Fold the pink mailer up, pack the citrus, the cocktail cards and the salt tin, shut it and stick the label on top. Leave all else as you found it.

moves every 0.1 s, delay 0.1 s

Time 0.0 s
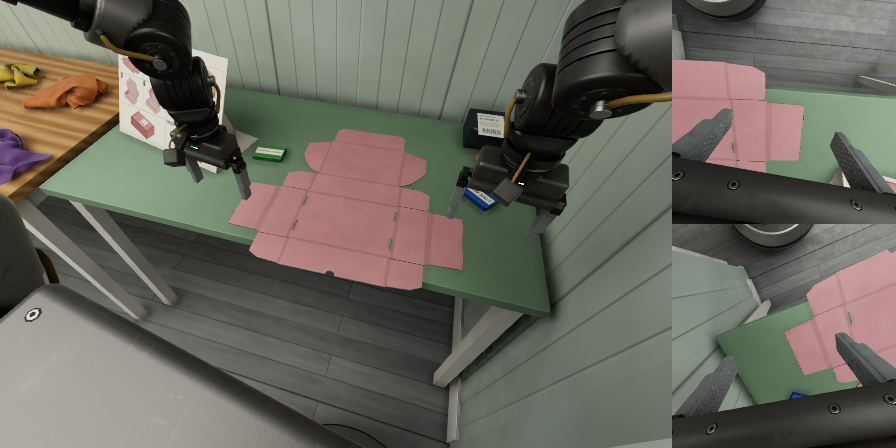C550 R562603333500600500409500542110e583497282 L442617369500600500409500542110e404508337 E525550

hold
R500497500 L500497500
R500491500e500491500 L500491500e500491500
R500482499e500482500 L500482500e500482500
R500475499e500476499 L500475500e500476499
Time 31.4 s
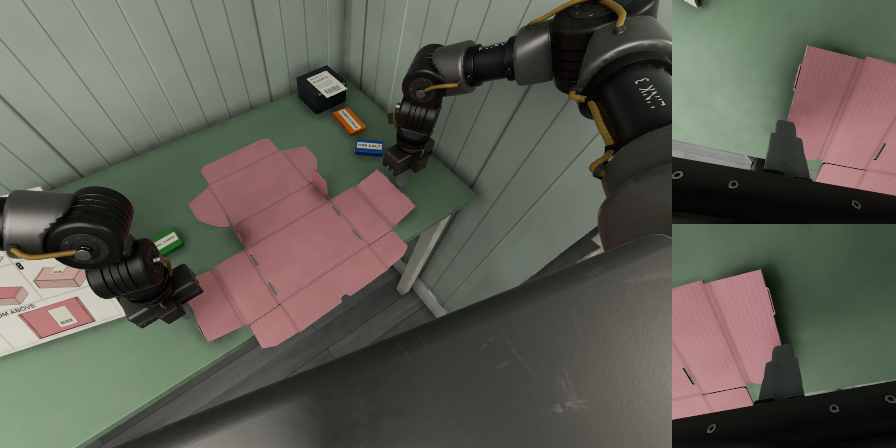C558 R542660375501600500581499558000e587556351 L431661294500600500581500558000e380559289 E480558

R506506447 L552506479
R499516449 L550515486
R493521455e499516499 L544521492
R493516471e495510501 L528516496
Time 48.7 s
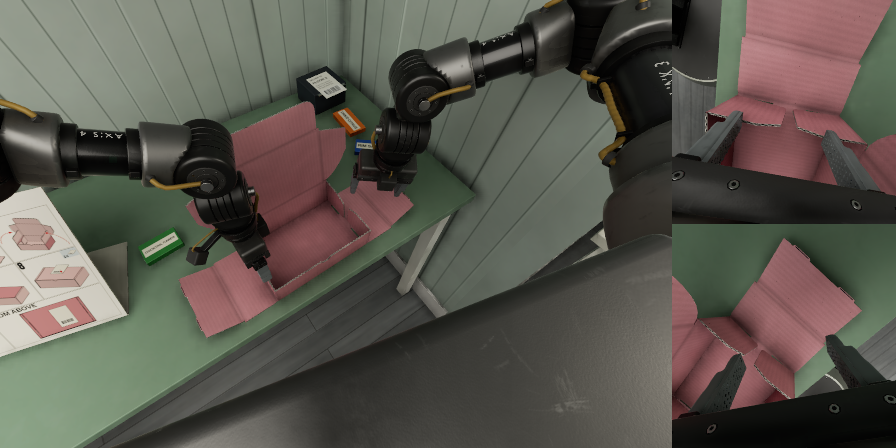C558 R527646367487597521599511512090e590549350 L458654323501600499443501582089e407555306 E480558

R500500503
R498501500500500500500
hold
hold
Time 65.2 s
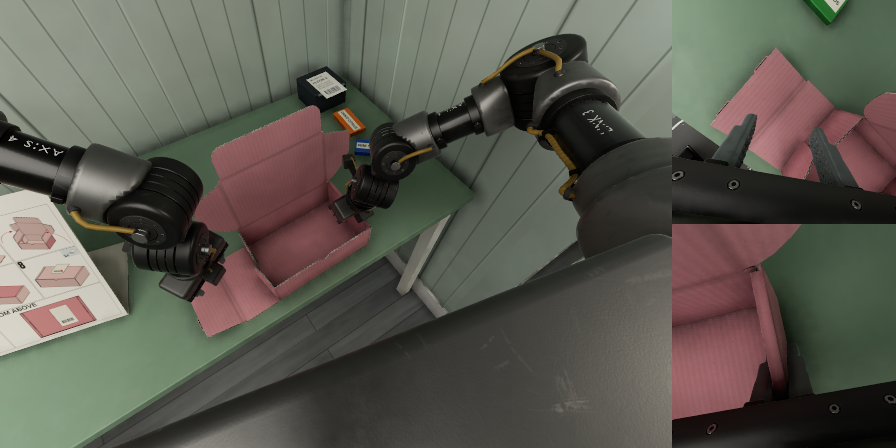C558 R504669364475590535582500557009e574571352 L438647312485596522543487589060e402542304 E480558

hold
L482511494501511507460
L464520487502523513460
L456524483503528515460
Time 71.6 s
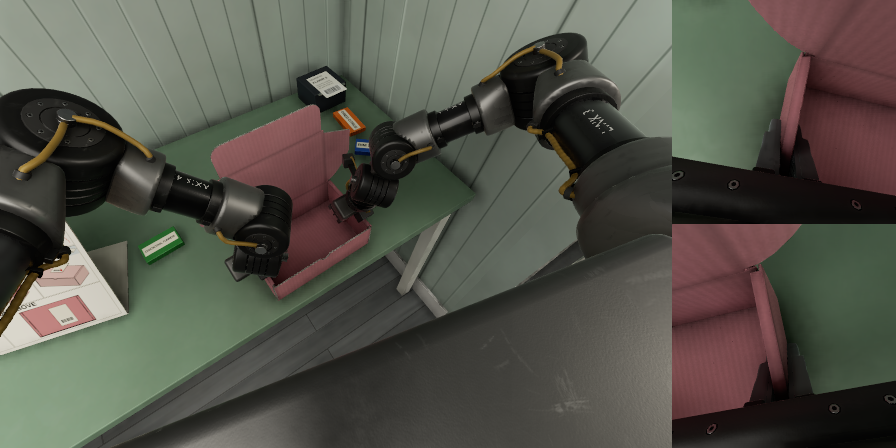C558 R504669365476590535582500557009e573572353 L454666330473588538582500558009e428564310 E480558

L501523502e494523496
L501523502
L501525502
hold
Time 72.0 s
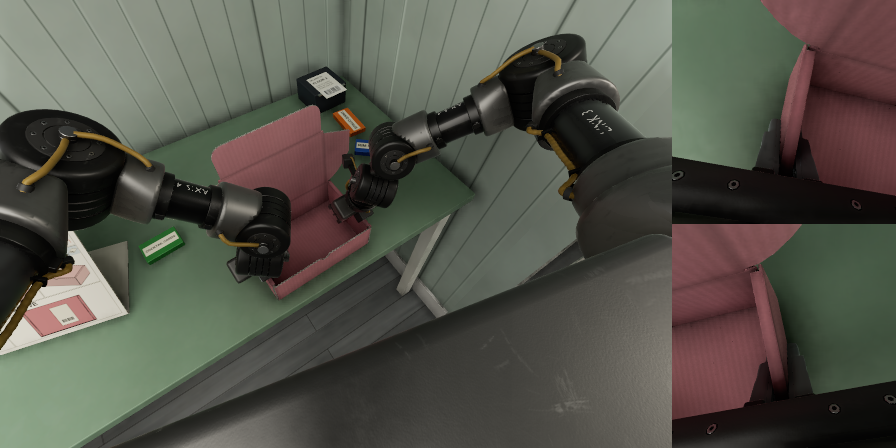C558 R504669365476590535582500557009e573572353 L454669330474589536582500558010e426568310 E480558

L500521503
hold
hold
hold
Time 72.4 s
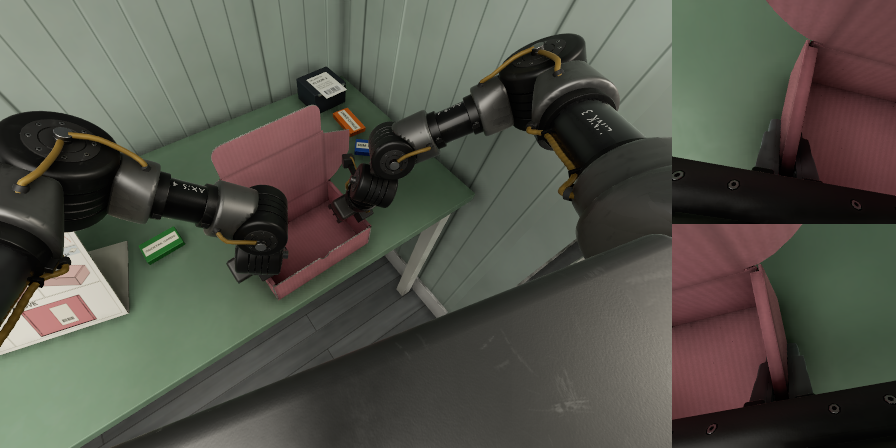C558 R504669365476590535582500557009e573572354 L454669330475590535581500558010e425568310 E480558

R499508503503499502525 L499514504503500502525
R499504503 L499509504
R500501503 L500504504
R499495503 L500495504
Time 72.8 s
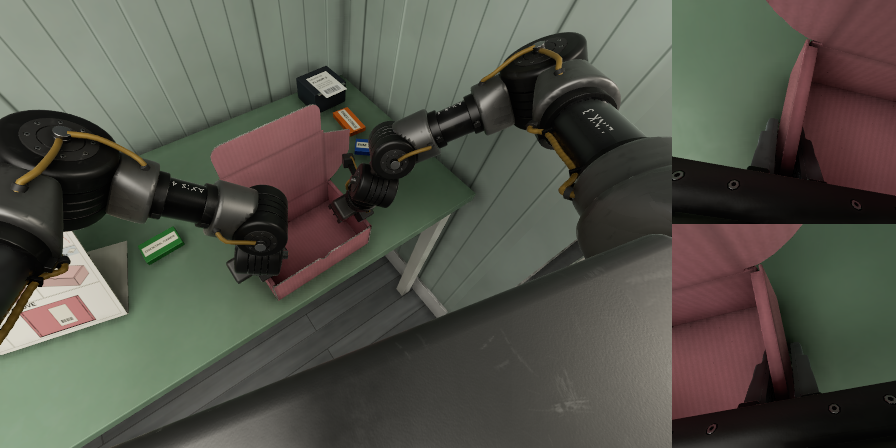C558 R504669364476590535582500558023e573571352 L455669329475591534582500558022e425568309 E480558

R499477503 L499476504
R499457501e505469504 L499456503503500502500e507461505
R500445499e503459505 L500445500e506444505
R499446498 L500447499e509443502
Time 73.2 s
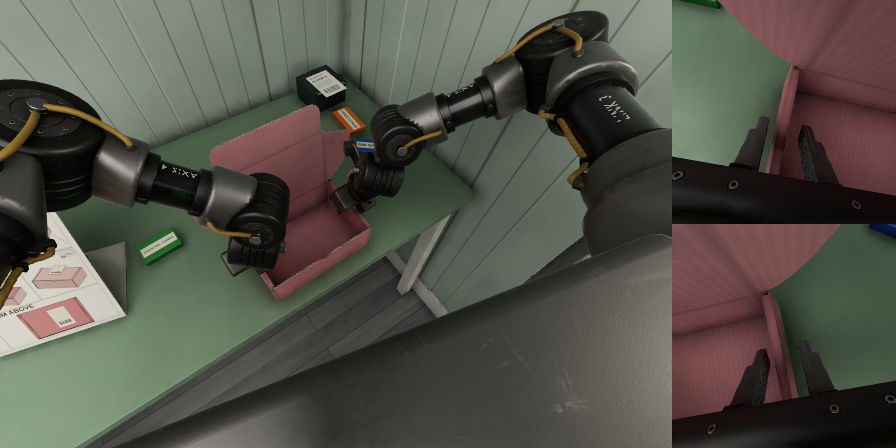C558 R504654364474589537581500558034e576560353 L454654329474589537582500558035e426554309 E480558

R500466499 L499467499e506464500
R500488501 L500487501e504485500
L500500501e501498500
hold
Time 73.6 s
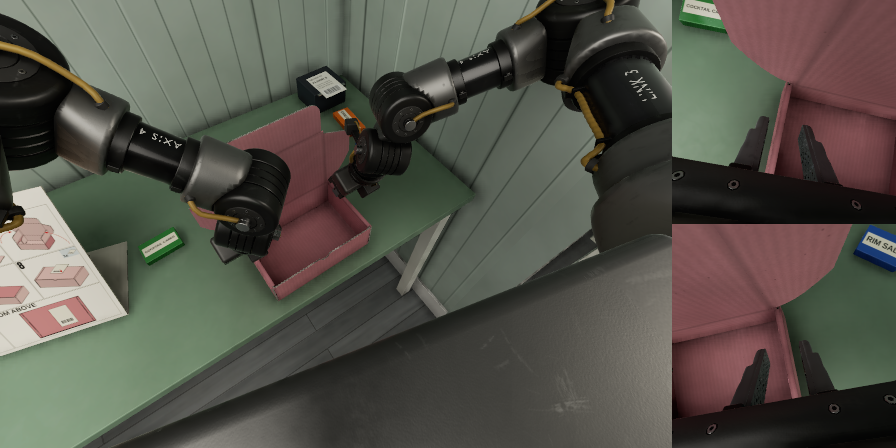C558 R504646364474589537581500558034e576554354 L454646329474589537582500558035e428545310 E480558

hold
R499513499 L500514499
R499529498 L499529499
R499538499 L499538499
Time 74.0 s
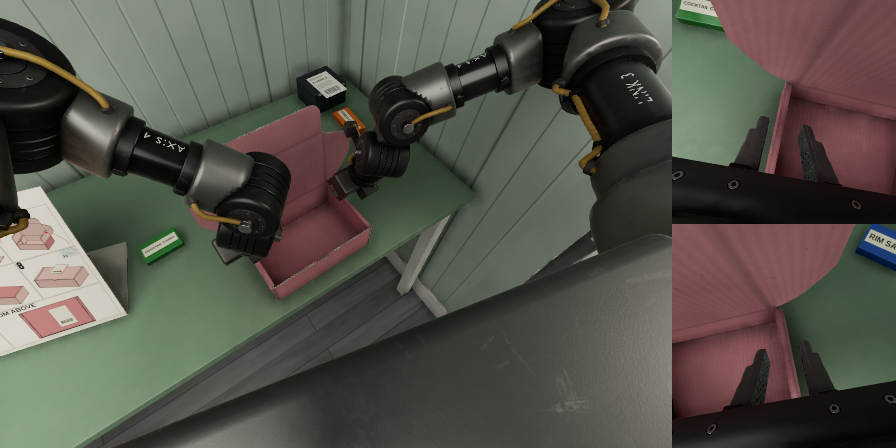C558 R504651364474589537581500558034e575558354 L454651329474589537582500558035e428549310 E480558

R499535501 L499534500
R499522500 L499522499
R500508499 L499508499
hold
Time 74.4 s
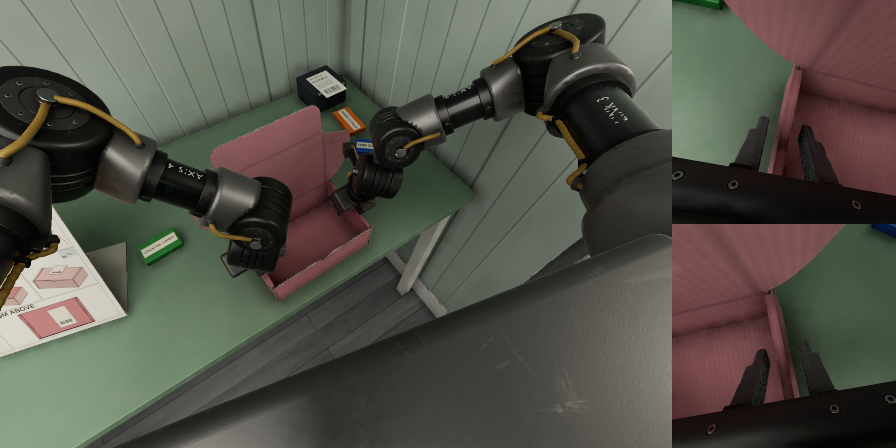C558 R504661364474589537581500558034e575566352 L454661329474589537582500558035e428557309 E480558

L500500499
hold
R500500500500500500474 L500501500500500500474
R500500500
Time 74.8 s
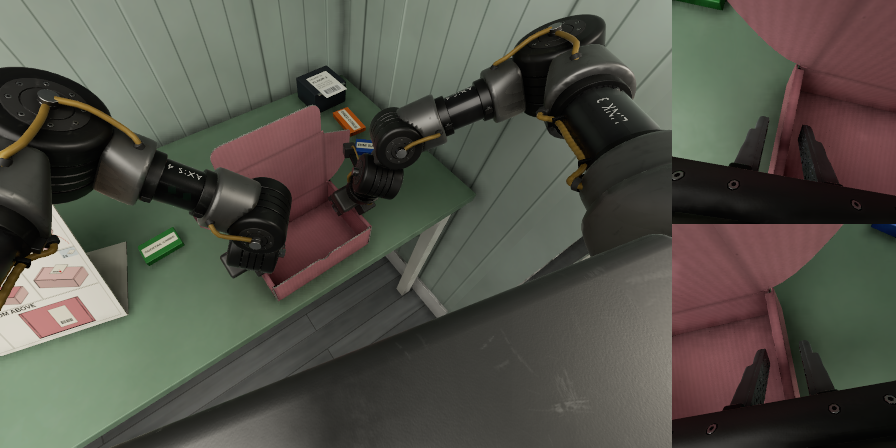C558 R504661364474589537581500558034e575566352 L454661329474589537582500558035e428557309 E480558

L500500500
hold
hold
L500500500
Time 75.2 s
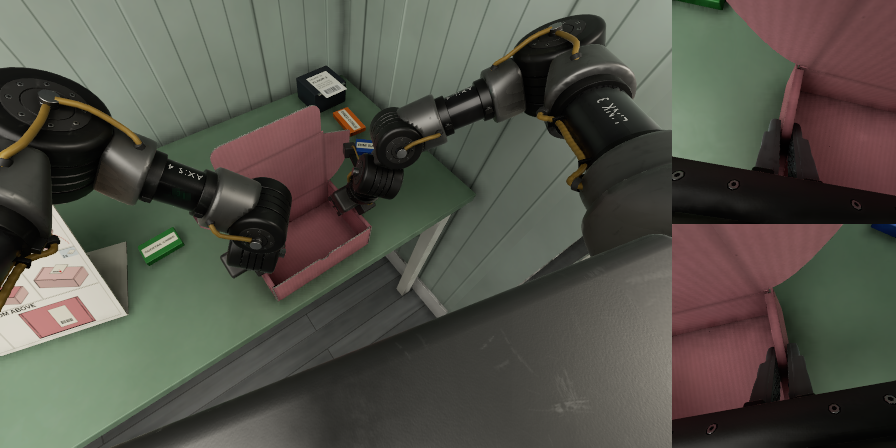C558 R504661364474589537581500558009e575566352 L454661329474589537582500558010e428557309 E480558

R500500500500500500497
L500500500500500500497
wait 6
L501499498
hold
hold
hold
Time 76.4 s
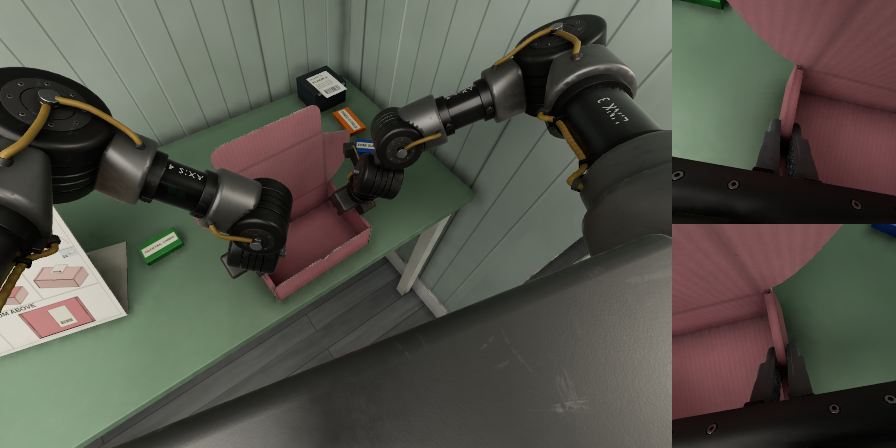C558 R504661364474589537581500558009e575566352 L454660329474589537581500558009e429557309 E480558

hold
B507500501
B521500505
B536500509
B547501512
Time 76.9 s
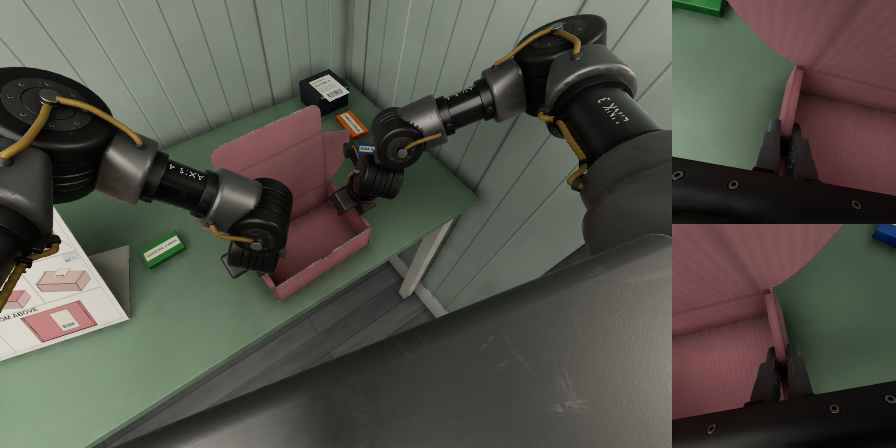C558 R504660365473589538581500558009e575566354 L454660329473589538581500558009e428558311 E480558

B551501513
R498501501 B548500511
B538500508
B522500506
